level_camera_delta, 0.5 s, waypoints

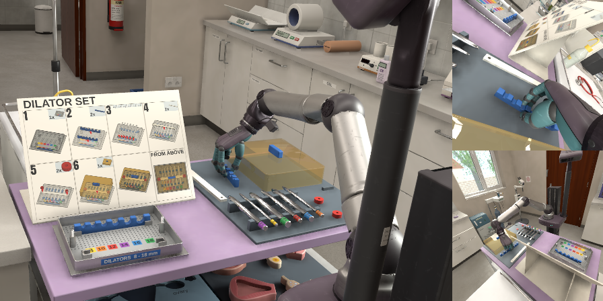R 60 655 1509, 0 100 1, -95 0 -31, 9, tips 15 34 125, 24 58 126, 7 59 125, -10 40 66, -21 39 59. Base. Camera 679, 3 36 93, 100 -8 0

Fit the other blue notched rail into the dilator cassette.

R500465495500501501491t501516494i499494497m499494497r500500495l501501495 B499499500
